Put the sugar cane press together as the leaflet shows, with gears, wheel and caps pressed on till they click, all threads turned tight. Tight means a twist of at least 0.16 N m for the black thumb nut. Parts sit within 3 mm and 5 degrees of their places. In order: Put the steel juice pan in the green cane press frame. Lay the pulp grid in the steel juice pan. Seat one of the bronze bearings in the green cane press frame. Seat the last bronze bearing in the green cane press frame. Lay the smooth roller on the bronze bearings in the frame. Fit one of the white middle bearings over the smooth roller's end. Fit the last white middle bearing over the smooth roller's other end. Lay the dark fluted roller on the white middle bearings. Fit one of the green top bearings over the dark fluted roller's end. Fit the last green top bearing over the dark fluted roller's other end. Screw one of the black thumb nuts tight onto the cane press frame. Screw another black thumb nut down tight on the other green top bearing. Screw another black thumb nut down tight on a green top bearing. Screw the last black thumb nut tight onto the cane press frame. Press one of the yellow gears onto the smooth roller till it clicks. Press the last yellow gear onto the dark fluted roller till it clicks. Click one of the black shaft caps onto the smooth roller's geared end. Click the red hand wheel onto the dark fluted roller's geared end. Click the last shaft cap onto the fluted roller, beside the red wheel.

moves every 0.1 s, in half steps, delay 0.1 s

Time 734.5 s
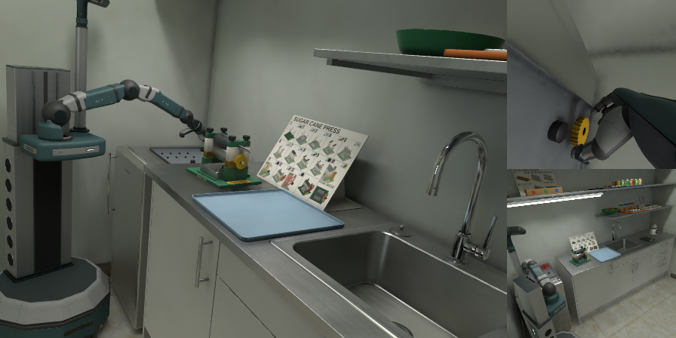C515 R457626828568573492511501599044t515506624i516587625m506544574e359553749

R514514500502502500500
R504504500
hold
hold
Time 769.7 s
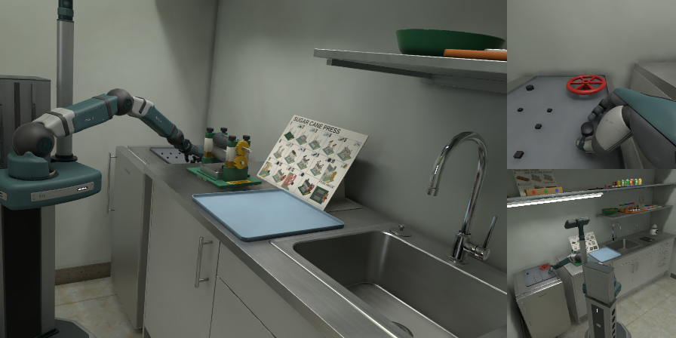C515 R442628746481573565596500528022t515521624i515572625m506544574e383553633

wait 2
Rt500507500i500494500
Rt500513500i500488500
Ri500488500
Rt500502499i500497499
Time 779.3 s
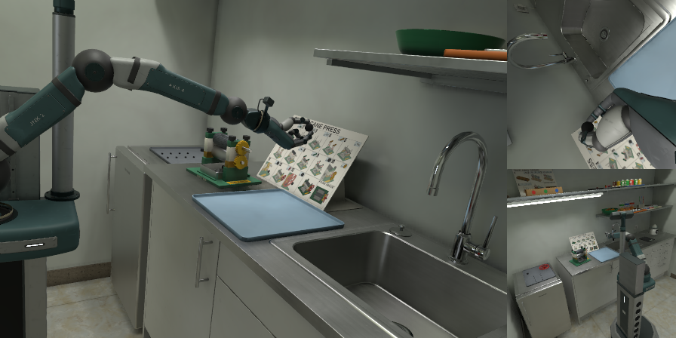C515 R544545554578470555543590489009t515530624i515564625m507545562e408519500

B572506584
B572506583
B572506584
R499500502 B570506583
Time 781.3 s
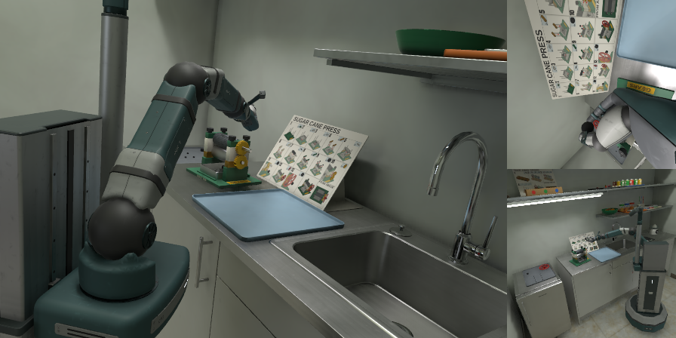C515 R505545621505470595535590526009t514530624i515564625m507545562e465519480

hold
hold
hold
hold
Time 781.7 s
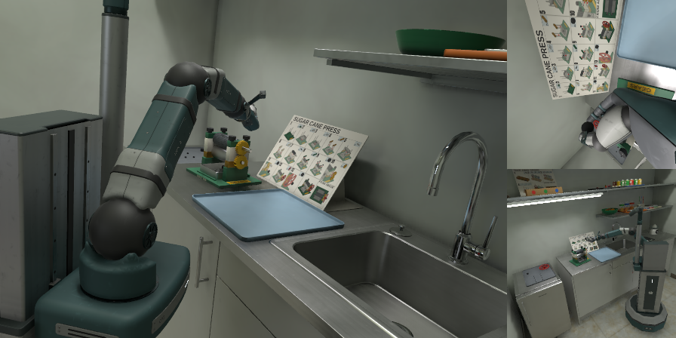C515 R505545621505470595536590526009t514530624i515564625m507545562e465519480

hold
hold
hold
hold
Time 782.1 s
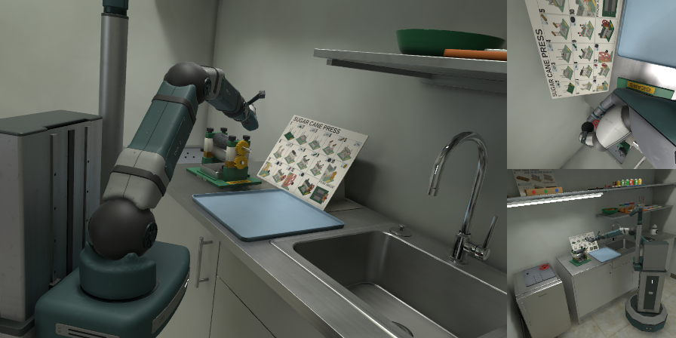C515 R504545621505470595535590527009t514530624i515564625m507545562e465519480

R492500472
R485506443
R479522423
R479548423
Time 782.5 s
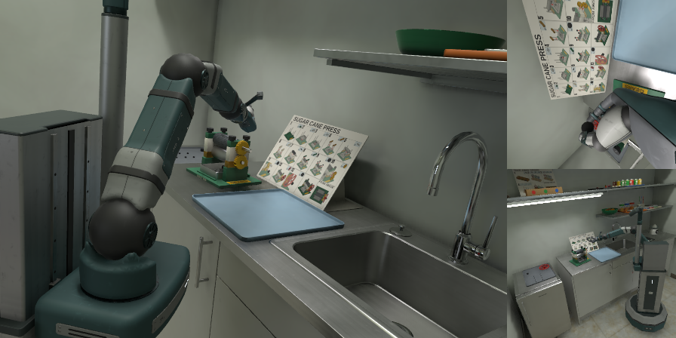C515 R502546613505470595536590527009t514530624i515564625m507545562e464515475

R485576443
R491594463501500497500
R495604482
R498606494
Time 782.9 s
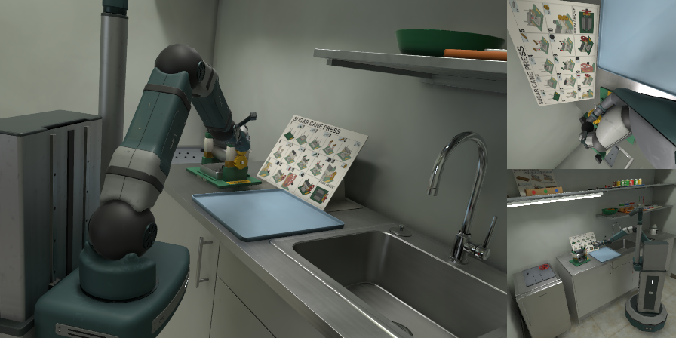C515 R499562602504469595536589527009t514530624i515564625m507545562e462510470

R503608505
R507604515501500497500
R510594531t502511497i502490497
R514578548
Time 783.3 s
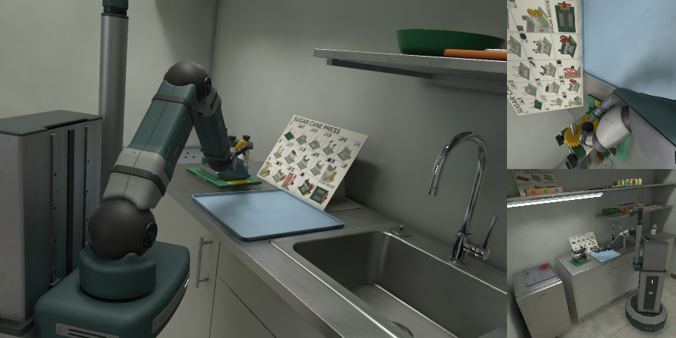C515 R500585604504469595537589527009t514530624i515564625m507545562e465518480

R518552557
R518526557
R514508548
R511500536
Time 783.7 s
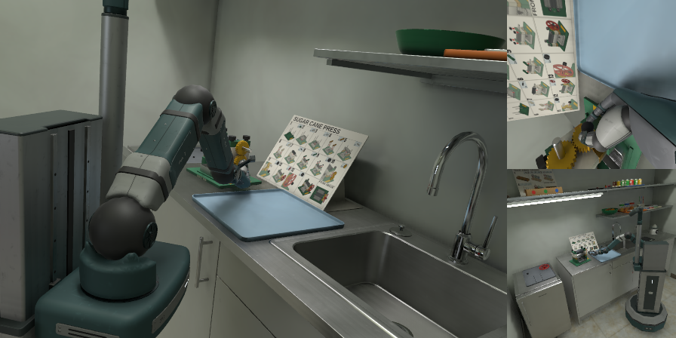C515 R504595616504469595538588528009t515530624i516564625m507545562e468531491

R506498520
hold
hold
hold
hold
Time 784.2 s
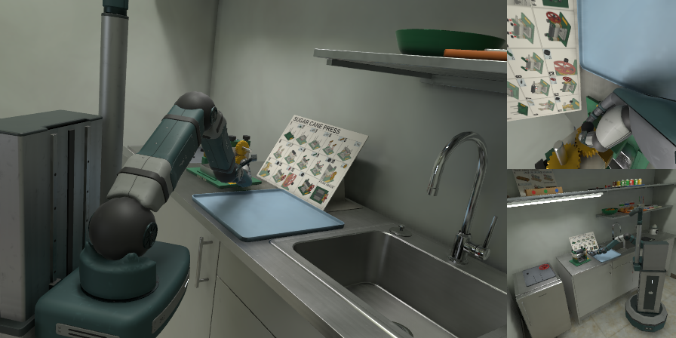C515 R505595620504469595538589527009t515530624i516564625m507545562e469535493

hold
R498498504
R495498508
R494498509498500501500
R494500509
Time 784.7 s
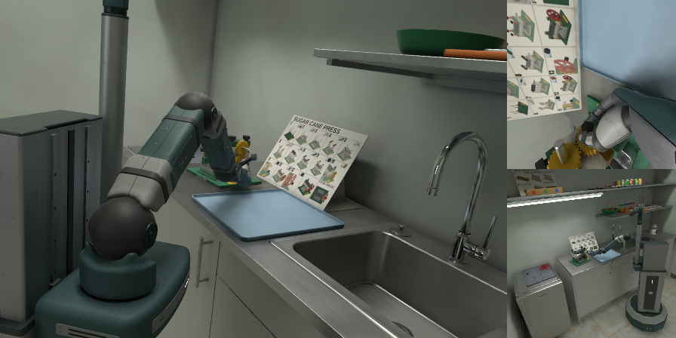C515 R504594621504469595537589527009t515530624i516564625m507545562e469536494

R493500507501498502500
R491500508
R493498507
hold
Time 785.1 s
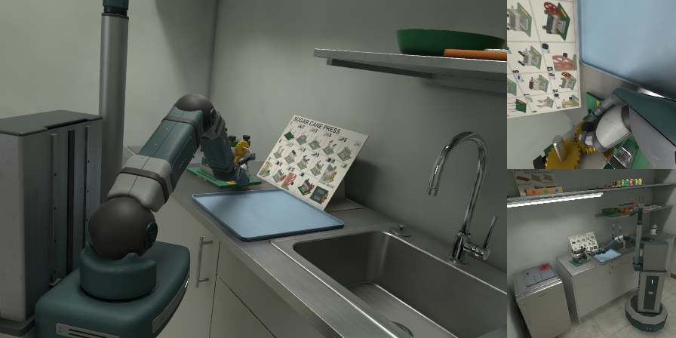C515 R502594623503469595536589528009t515530624i516564625m507545562e468536494

hold
R500500500
Rt503518494i502483494m500500501
Rt503523492i503478492
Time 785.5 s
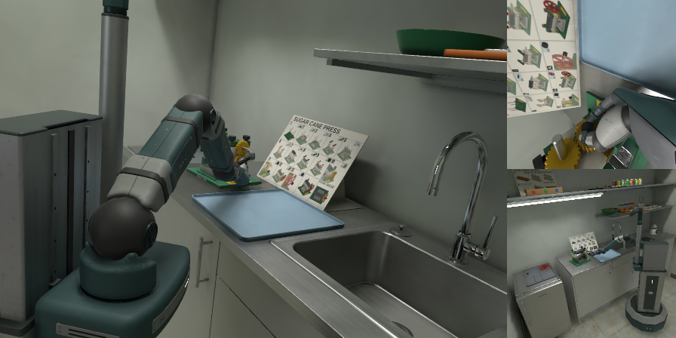C515 R502594623503469595536589528009t515530624i516564625m507545562e468537495

hold
Rt503523492i504477492
R499500503
R496500505m500500499
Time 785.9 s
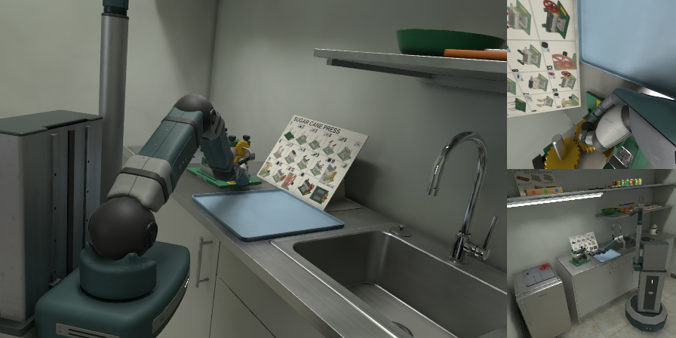C515 R502594623503469595536589528008t515531624i515563625m507545563e468537495

R495500508
R494498509498498501500
R491498513
R490500514
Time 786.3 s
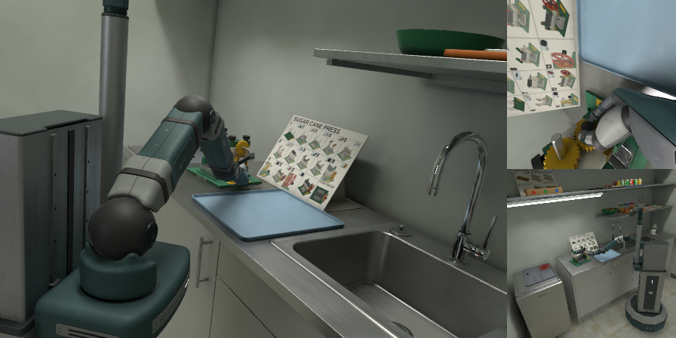C515 R501594624503470595536589527008t517531624i515563625m507545562e468537495

R491500513t500524491
hold
hold
R491500513
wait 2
R499502503500500500500 B500500500
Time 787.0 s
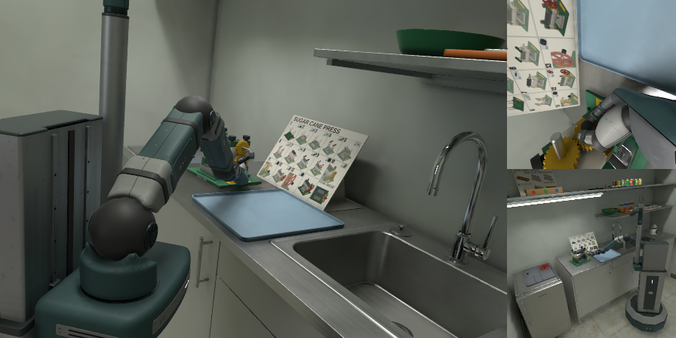C515 R501595624503470595535589527008t517531624i516562625m507545562e468538495

hold
hold
hold
R500500500t499523491 B500500500
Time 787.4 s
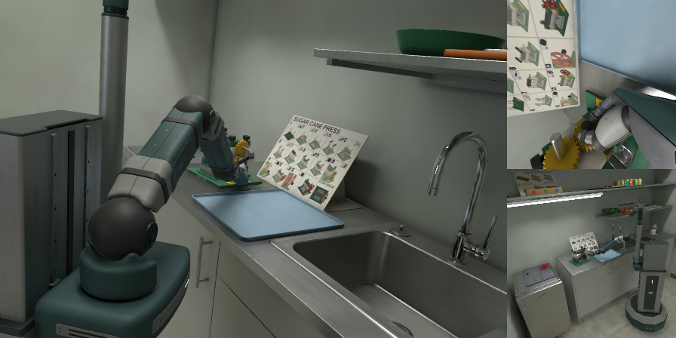C515 R501595624503470595535589527008t517531624i515563625m507545562e468538495

hold
hold
hold
R500500500500500500500
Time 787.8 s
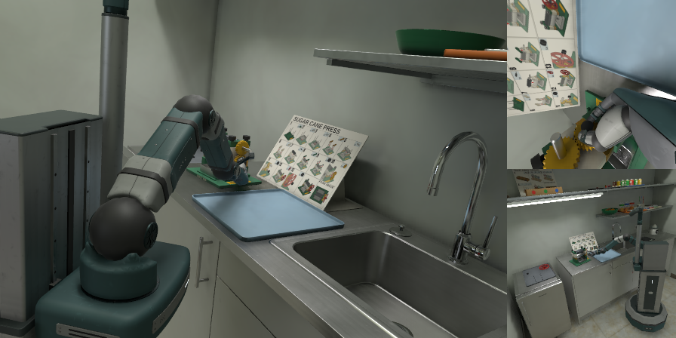C515 R501595624503470595535589527008t517531624i515563625m507545562e468537495

hold
hold
hold
hold
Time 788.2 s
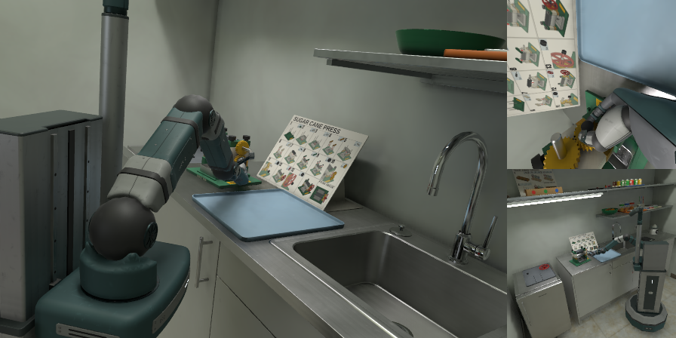C515 R501595624503470595535589527008t516531624i515563625m507545562e468537495

Rt499512496i502488496
Rt501500500i500499500
Rt500498500i500502500
Rt500496500i500504500
Rt499492500i500508500m500500502
Rt499492500i500509500m500499507
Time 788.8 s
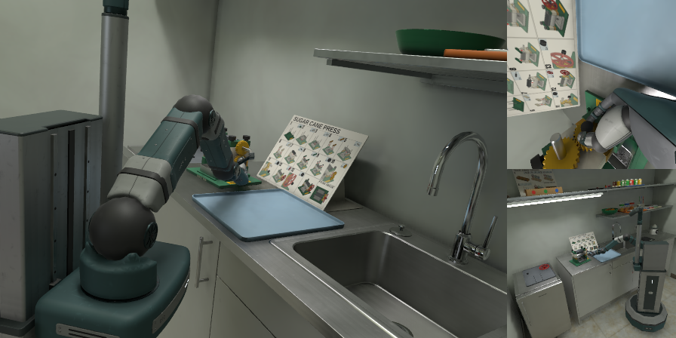C515 R501595624503470595535589527012t516528624i515565625m507545562e468537495

Rt499495500i500505500m500499509
Rm500499507
Rm499500505
R499500503m499500503
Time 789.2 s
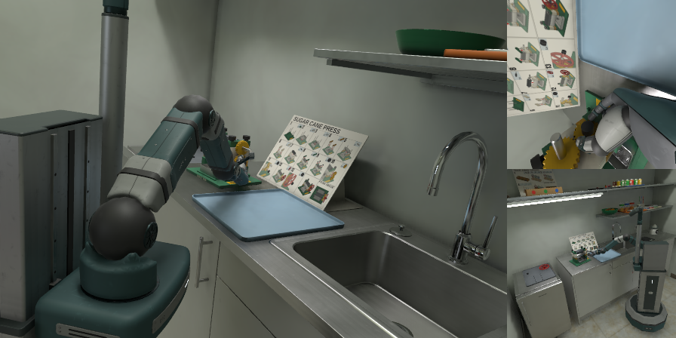C515 R501595624503470595536589527022t515521624i515573625m507543571e468537495

R502500499
R505500492
R506500491m500500501
R504498495
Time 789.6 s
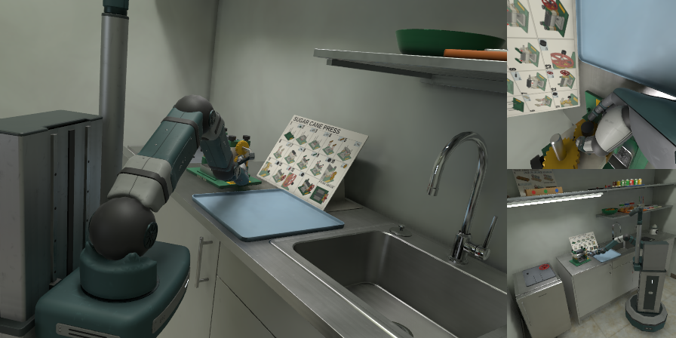C515 R502595623503470595536589527022t515521624i515573625m506543573e468537495

R502500499500500500500
hold
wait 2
Rt500511500i500488500
hold
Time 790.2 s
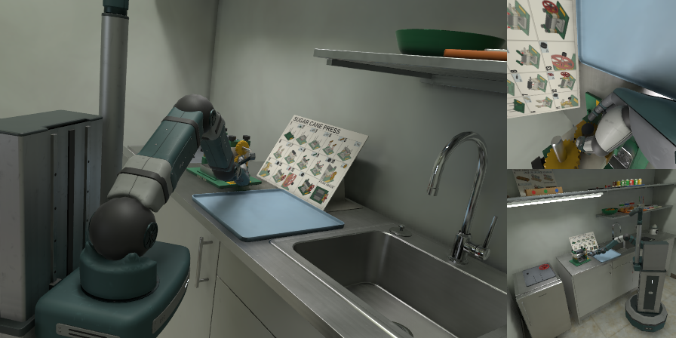C515 R502595623503470595536589527022t515521624i515573625m506543574e468537495

Rt500511501i501488500
Rt500500501
Rt500507498i501490497m500500499
Rt502517494i503482493m500500497
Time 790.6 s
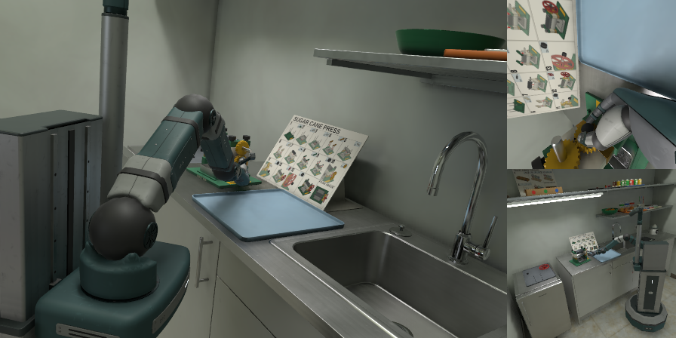C515 R502595623503470595536589527010t515528625i516563626m506543574e468537495

Rt503525490i504477489
Ri504478491m500500497
Rt502519494i502482494m500500497
Rt501512497i499489497m500500497
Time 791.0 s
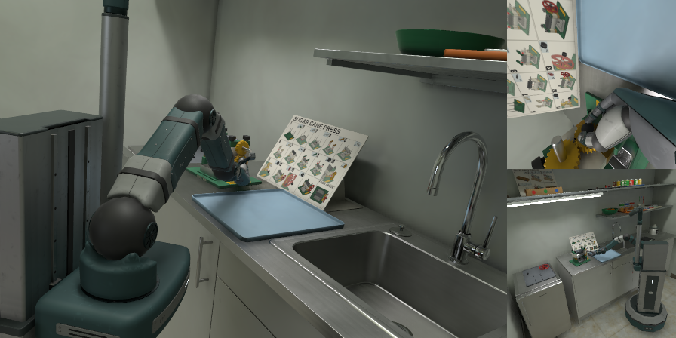C515 R502595623503470595536589527008t515529624i518561625m506543571e468537495

Rm500500497
Rm500500497
Rt502512497m500500497
R498498501
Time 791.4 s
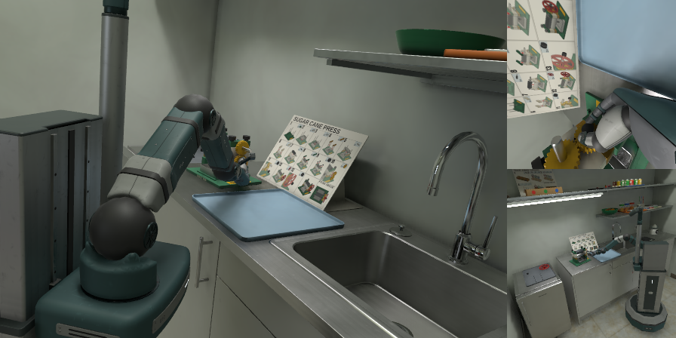C515 R502595623503470595536589527009t515529624i516562626m506543567e468537495

R495498503m500500497
R494500506
R492500510t501513497i502487496m500501498
R490498511500498500500t500516496i502484495
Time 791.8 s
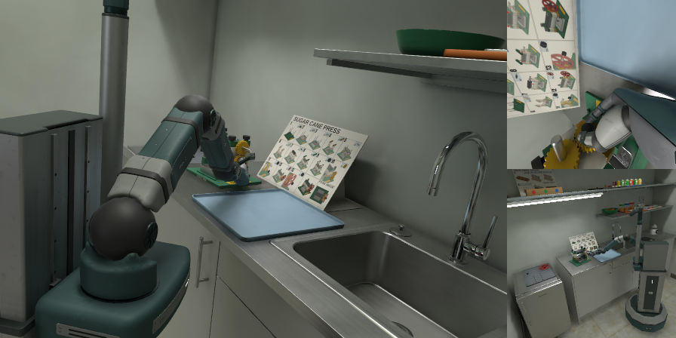C515 R502595623503470595536589527009t517529624i516562626m506543564e468537495

R487498513t499518495i502482494m500501499
R487498513t499520493i503480492
R488500510t499522492i504477491
Rt499524491i504475490
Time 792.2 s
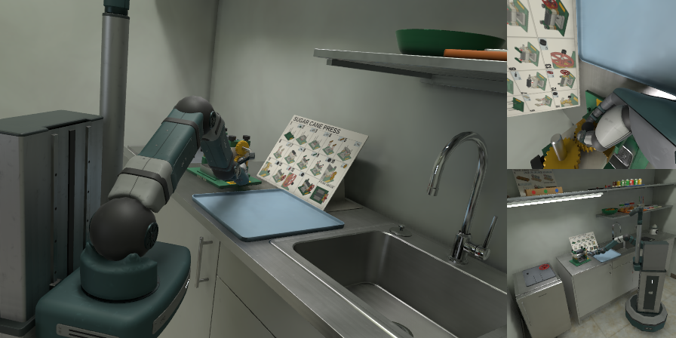C515 R502595624503470595535589527008t518530624i516561626m506545563e468538495

hold
hold
Rt497523492
hold
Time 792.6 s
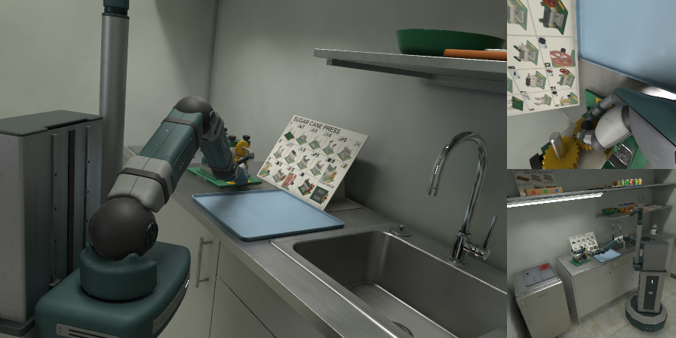C515 R501595625503470595535590528007t520531624i521561626m506545563e468538496

hold
R498500504
R500500500
R505500497
